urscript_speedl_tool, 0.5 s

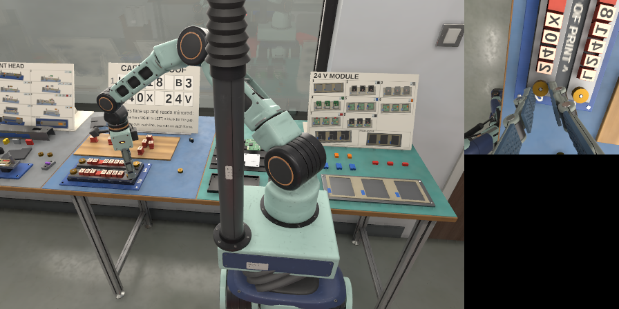R -374 701 873, 0 100 1, -33 -1 95, 24. Base. Camera 746, -1 59 81, 100 2 0

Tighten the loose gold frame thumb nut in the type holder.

speedl(in_tool([0.000, -0.006, 0.000, 0.00, 0.00, 0.88]), a=5)
rq_move(228)
set_base([0.000, 0.000, 0.000])
